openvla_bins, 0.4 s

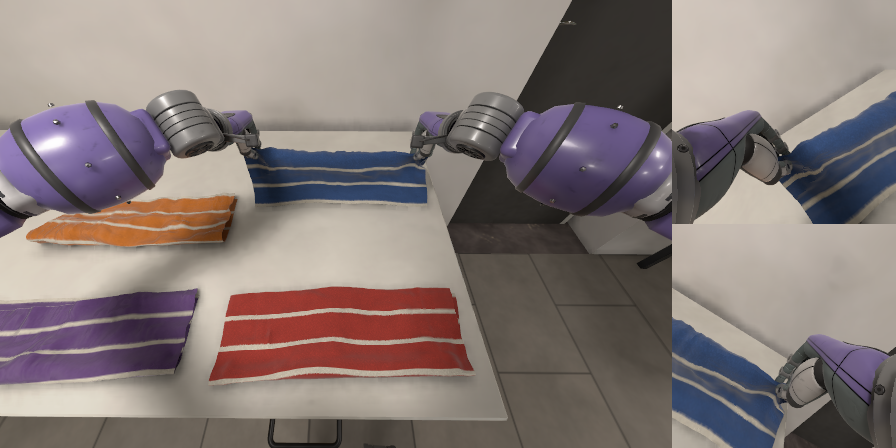R 180 -153 572, -5 38 92, 2 -92 38, 0, tips 16 44 122, 22 56 125, 4 54 124, -13 52 122. L -181 -157 575, 5 38 92, 0 92 -38, 0, tips 16 -43 122, 21 -57 125, 4 -56 123, -13 -53 122. Base. Head 0 52. Camera 1280, 0 -62 -79

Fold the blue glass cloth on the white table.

131 137 100 144 128 127 0 128 128 128 128 128 128 128 128 128 128 128 128 130 139 99 145 127 125 0 128 128 128 128 128 128 128 128 128 128 128 128 128 128 128 128 128
